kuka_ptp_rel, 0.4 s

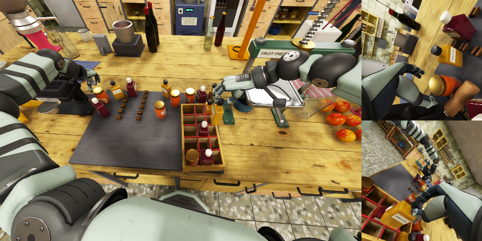R joints 134 39 50 102 9 -44 -83, 462 -50 279, 0 26 -97, -2 97 26, 18, tips 13 23 104, 20 53 106, 5 53 105, -9 36 47. L joints 122 65 47 66 47 1 -84, 559 582 145, -3 25 -97, -99 -15 -1, 62, tips 13 -2 105, 20 -77 106, 5 -77 105, -8 -34 55. Torso joints 719. Base. Head 13 56. Camera 124 16 621, 55 12 -83, 22 -98 0

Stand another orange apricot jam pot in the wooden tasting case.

R: PTP_REL {A1 -2.51, A2 1.12, A3 -3.22, A4 2.24, A5 -1.62, A6 2.17, A7 -4.35}
R: GRIP(3.0)
L: PTP_REL {A1 0.15, A2 0.11, A3 -0.04, A4 0.24, A5 0.05, A6 0.14, A7 0.03}
L: GRIP(62.5)
